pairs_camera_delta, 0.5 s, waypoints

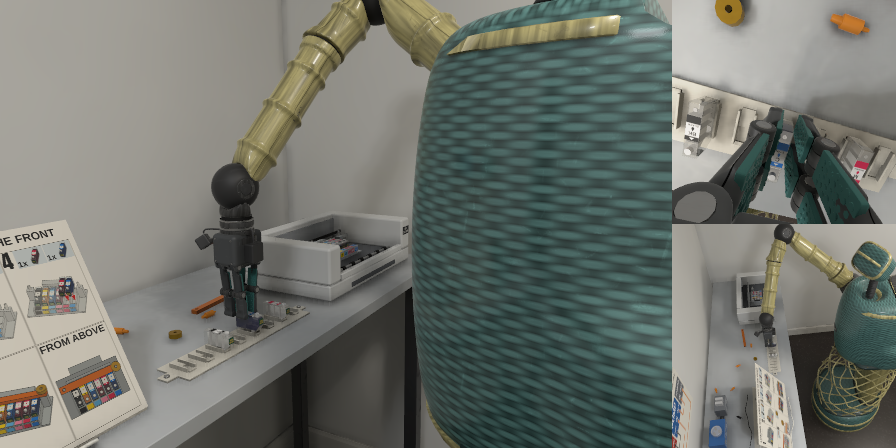R -183 158 1042, 1 98 19, 52 -17 84, 14. Base. Camera 409, -2 -98 -20

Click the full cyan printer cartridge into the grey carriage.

position x=+14 y=-98 z=+18 rotation rx=+0.1 ry=+0.0 rz=+0.0 grip=-13
